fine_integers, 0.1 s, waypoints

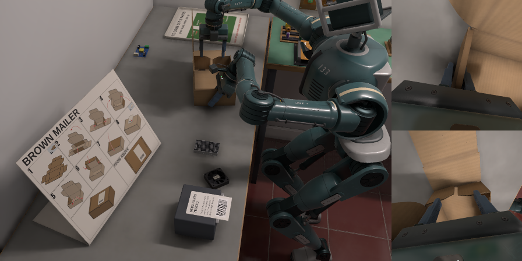R 470 -260 82, 1 7 -100, -100 -5 -1, 77. L 472 -26 23, 52 7 -85, 9 -100 -2, 18. Base. Camera 507 1119 946, 1 -73 -69, -100 -3 1
47042,-25971,8185,-22356,21296,617,7730,47226,-2575,2278,-29765,-1221,-8363,1811,0,0,0

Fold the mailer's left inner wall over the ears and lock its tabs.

47122,-25964,6596,-22378,21304,649,7778,47699,-2099,95,-29549,-1002,-8808,1811,25,-56,-3
